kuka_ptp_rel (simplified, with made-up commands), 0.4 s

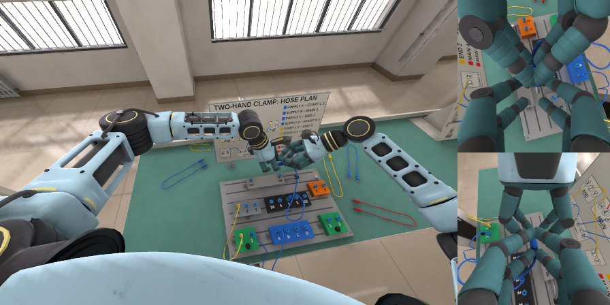R joints 46 51 -49 98 104 -76 25, 462 -130 306, -10 69 -72, 99 14 0, 0, tips 19 -3 130, 19 6 133, -19 9 132, -19 -5 132. L joints 76 19 -91 91 83 -56 76, 460 -94 273, 5 -50 -87, -100 -9 0, 22, tips 19 19 131, 19 -19 130, -19 -15 130, -19 15 131. Torso joints 887. Base. Camera 127 12 765, 58 11 -81, 18 -98 0

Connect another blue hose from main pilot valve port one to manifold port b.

R: PTP_REL {A1 0.08, A2 -0.01, A3 0.01, A4 0.11, A5 -0.02, A6 -0.04, A7 0.17}
L: PTP_REL {A1 0.79, A2 4.90, A3 0.12, A4 4.49, A5 1.85, A6 0.81, A7 -1.37}
L: SET_middle({middle_x 0.0, middle_y -1.1, middle_z 0.0})
L: SET_ring({ring_x 0.0, ring_y 0.9, ring_z 0.1})
